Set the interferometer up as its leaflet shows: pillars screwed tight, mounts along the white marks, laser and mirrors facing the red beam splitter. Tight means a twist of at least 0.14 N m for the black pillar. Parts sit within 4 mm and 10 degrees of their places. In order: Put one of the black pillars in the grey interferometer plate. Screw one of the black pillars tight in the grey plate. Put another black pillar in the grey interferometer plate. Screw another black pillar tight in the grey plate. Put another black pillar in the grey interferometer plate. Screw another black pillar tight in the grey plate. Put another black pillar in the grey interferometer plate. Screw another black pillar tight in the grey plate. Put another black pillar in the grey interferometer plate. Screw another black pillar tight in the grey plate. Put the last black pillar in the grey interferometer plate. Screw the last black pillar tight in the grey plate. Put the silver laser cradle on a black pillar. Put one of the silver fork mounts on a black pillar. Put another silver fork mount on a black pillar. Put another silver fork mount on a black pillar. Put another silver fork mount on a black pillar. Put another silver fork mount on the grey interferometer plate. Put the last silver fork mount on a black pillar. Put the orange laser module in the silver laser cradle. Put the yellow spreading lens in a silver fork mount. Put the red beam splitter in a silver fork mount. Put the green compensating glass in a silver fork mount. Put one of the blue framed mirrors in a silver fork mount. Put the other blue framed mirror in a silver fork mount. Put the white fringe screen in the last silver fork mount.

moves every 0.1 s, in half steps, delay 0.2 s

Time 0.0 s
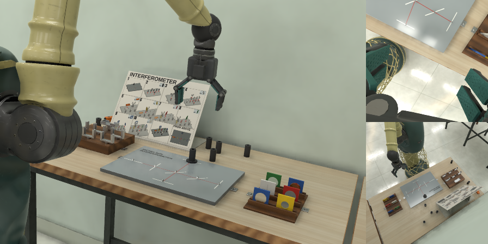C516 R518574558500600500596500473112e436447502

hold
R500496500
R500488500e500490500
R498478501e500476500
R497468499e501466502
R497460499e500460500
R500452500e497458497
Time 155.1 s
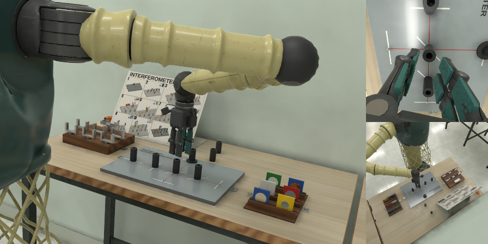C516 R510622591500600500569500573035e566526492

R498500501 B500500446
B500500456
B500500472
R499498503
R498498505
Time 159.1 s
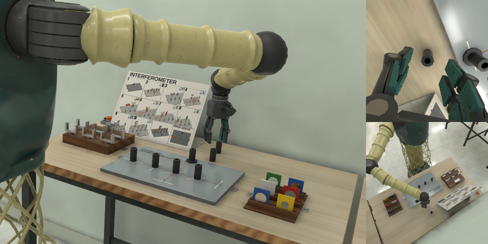C516 R544624640500600500406500465055e556527527

hold
hold
R498512501
R498526501
R498538501
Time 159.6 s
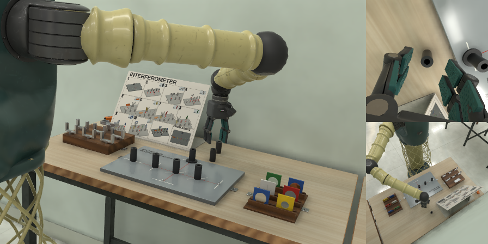C516 R544624640500600500406500466055e556527527

R499542503
R499544503500498500500e494528508
R496544501
R498536501
R499526498
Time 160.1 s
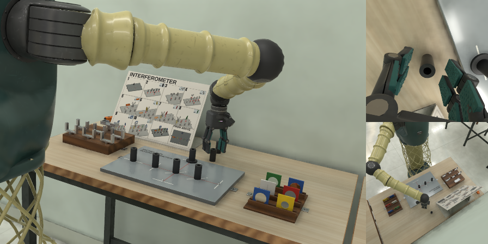C516 R543637640500600500406500465055e555533530

R499514498
R498502501
hold
hold
R500500500500500500460
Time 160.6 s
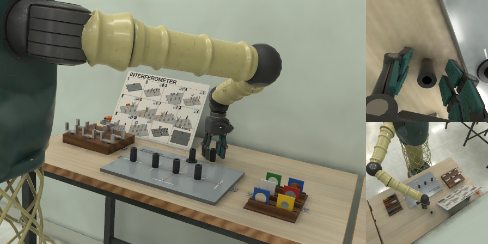C516 R543641640500600500406500465056e554535530

R500500500500500500460
R498498501500500500460
R498498501499500498465
hold
hold
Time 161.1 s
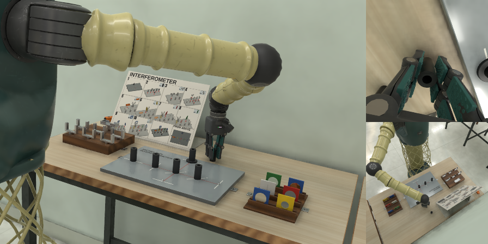C516 R543641640500600500406500465022e554535530

R500496500
R500482500
R499466496500498500500
R498452484500480500500
R499448466500460500500
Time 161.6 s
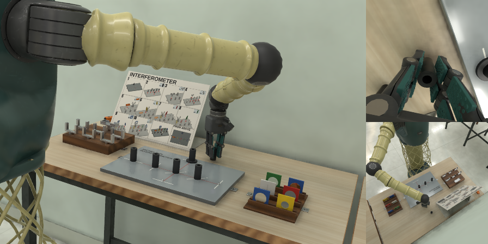C516 R544637640501600500407500464021e555533530

R498456448499438503500
R499474432498420501500e522486437
R501484425498410501500e523494426
R500490422498406501500
R500490422498404501500
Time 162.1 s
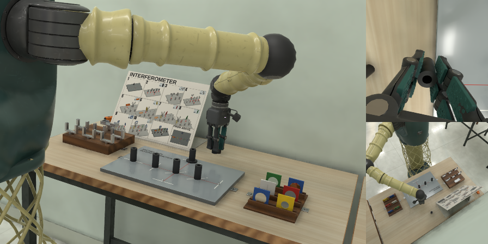C516 R543627625501600500446501416021e561527514

R500488422498404501500
R500490422498404501500
R500490422498404501500e511494422
R501490419498404501500
R500490422498406501500
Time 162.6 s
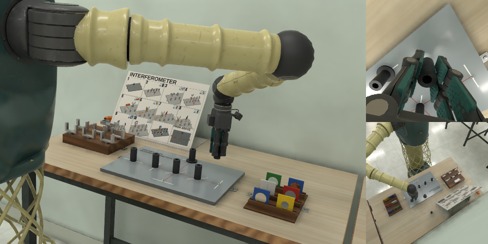C516 R543625603501600501534500406021e564524493

R499490424498406501500
R499490426498410501500
R500490434498420501500e500498434
R500494445498434501500e497502444
R499496460498450501500e497502463
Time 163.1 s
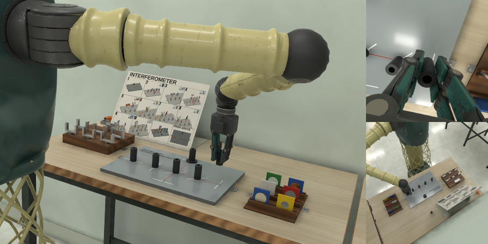C516 R543622584500600501591500458021e565521476

R500496475500466500500
R498496488499484498500
R499498496
hold
hold
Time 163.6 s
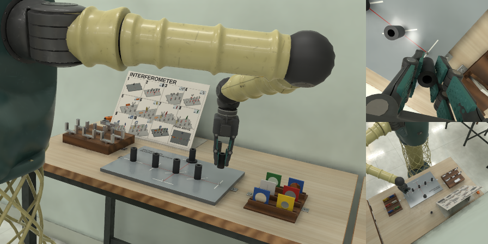C516 R543621576500600500600500491021e564522466

R501518502500492500500
R501536502501486502500
R501548502501486502500
R501550502500488500500
R498540501
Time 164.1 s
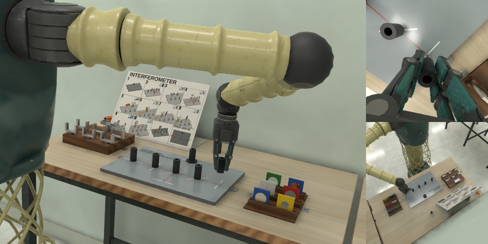C516 R544628576499600500600501499021e564523468

R497528499
R497522499502498499500
R498518501502506499500
R500512500500544500500e500508500
R500506500500582500500e499510498
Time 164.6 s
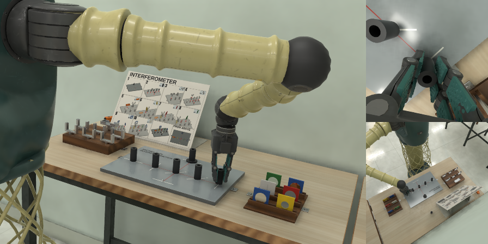C516 R544636577500600500600500501021e564525471

R500506500500600500500
R500506500500604500500
R500506500500604500500e499514496
R500506500500604500500
R500506500500604500500
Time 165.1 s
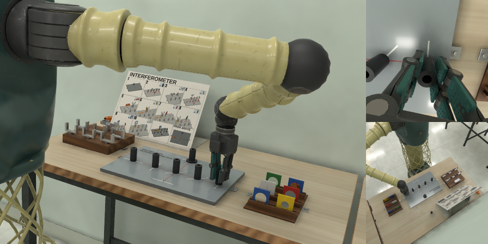C516 R544636577500600500563500423021e564527470

R500506500500604500500
R500506500500604500500e499508498
R500506500500604500500
R500506500500604500500
R500506500500604500500e499514496
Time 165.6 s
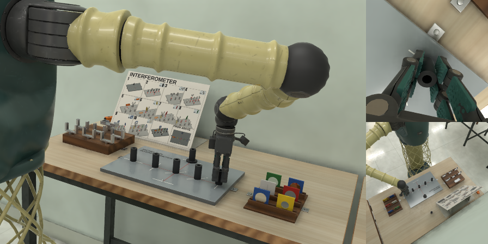C516 R544636576500600500480500402021e564528470

R500506500500604500500
R500506500500604500500
R500506500500604500500
R500506500500604500500
R500506500500604500500e499512496
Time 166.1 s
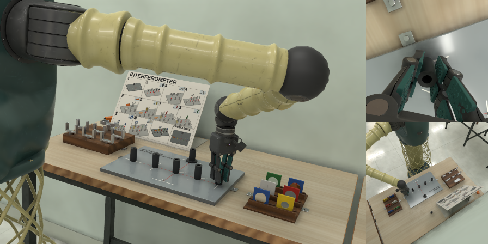C516 R544636576500600500404500471021e564530469

R500506500500606500500
R500506500500606500500
R500506500500604500500
R500506500500604500500e499512496
R500506500500604500500
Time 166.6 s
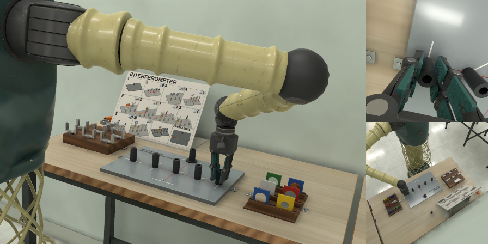C516 R544636576500600500424500565021e564531468

R500506500500604500500
R500506500500604500500
R500506500500604500500e499510496
R500506500500604500500
R500506500500604500500
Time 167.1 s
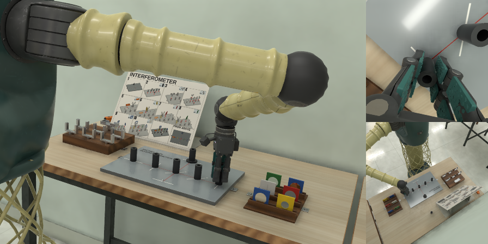C516 R544637576500600500512500599021e564533467

R500506500500604500500
R500506500500604500500e499510496
R500506500500576500500
R500506500500534500500
hold
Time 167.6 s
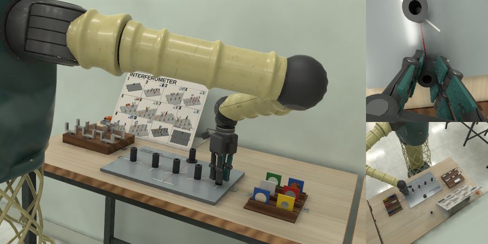C516 R544637576500600500585500553021e563535467

hold
R500502500500500500515
R500498500500494500513
R500498500500458500500
R498496501500420500500
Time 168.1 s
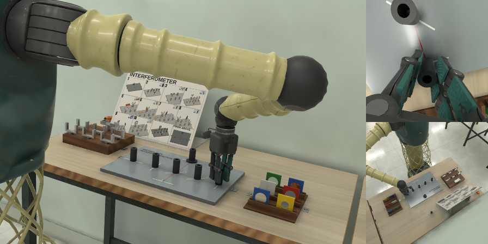C516 R544637576500600500586500551036e563535467

R498496501500404500500e500500500
R498498501500402500500
R497500499500402500500
R498500501500402500500
R498500501500402500500
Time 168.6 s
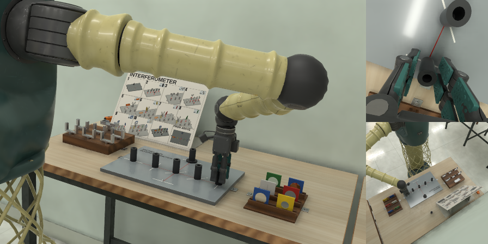C516 R544636576500600500526500597034e564534467

R498498501500400500500e500500500
R500498500500400500500
R500500500500402500500
R498500501500402500500
R498498501500400500500
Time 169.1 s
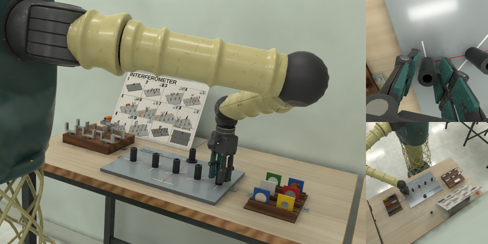C516 R544636576500600500436500577034e564532468

R498498501500400500500e500498500
R498498501500402500500
R499500498500402500500
R500500500501400502500e500498500
R498500501500400500500
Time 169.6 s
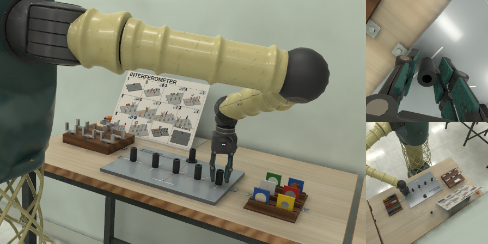C516 R544636576500600500401500484034e564530469

R498500501500402500500
R498498501500402500500
R500498500500402500500e500498500
R500498500500400500500
R500500500500400500500
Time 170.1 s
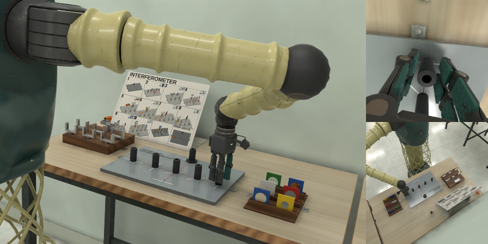C516 R544636576500600500456500410034e564529469

R498500501500402500500
R498500501500402500500e500500500
R498498501500402500500
R499498498500402500478
R500498500500454500500
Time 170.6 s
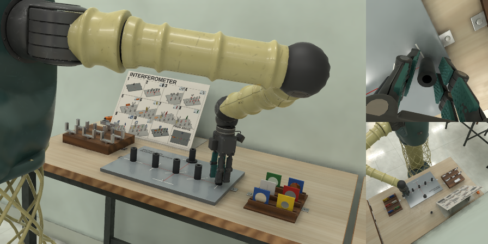C516 R544636576500600500547500412034e564528470

R499498503500536500500
R500500500500584500500e500506494
R500500500500598500500
R500500500499600498500
R500500500499600498500e499510496
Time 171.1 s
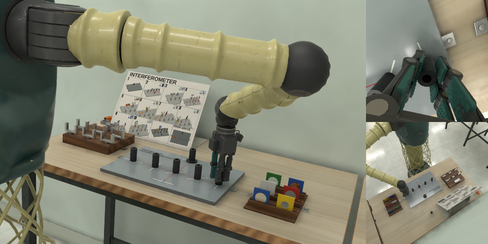C516 R544636576499600500521500402021e564528470

R500500500500600500500
R500500500500600500500
R500500500500600500500
R500500500500598500500e499506498
R500500500498598501500
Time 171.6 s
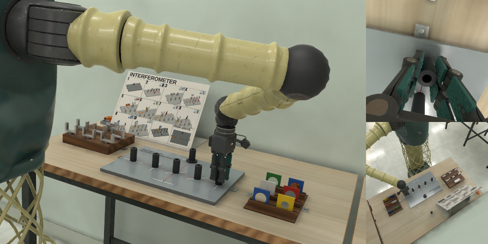C516 R544636576500600500432500427021e564529469

R500500500500600500500
R500500500500600500500e499510496
R500500500498598501500
R500500500500598500500
R500500500500600500500
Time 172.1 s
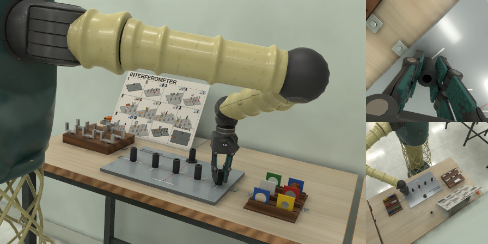C516 R544636576500600500401500513021e564531468

R500500500500600500500e499510496
R500500500500598500500
R500500500500598500500
R500500500498598501500
R500500500498600501500e499506498
